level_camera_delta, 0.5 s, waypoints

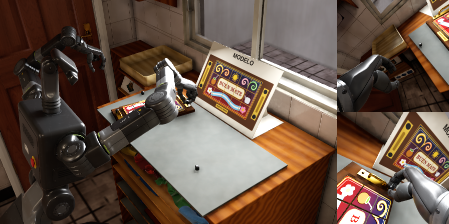R 29 872 1428, 0 100 0, 92 0 39, 8, tips 15 35 124, 24 57 125, 6 59 124, -10 43 56, -22 42 51. L -406 777 1631, 0 100 0, -78 0 -63, 29, tips 15 -25 124, 23 -68 125, 7 -69 125, -10 -40 66, -22 -39 59. Base. Camera 1811, -4 54 84, 100 7 0

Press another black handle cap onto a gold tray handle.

R500500503500500500492t500508498i499497499m500495498r500500500l500500500 L500500500500500500501t500500500i500500500m500500500r500500500l500500499 B500500500
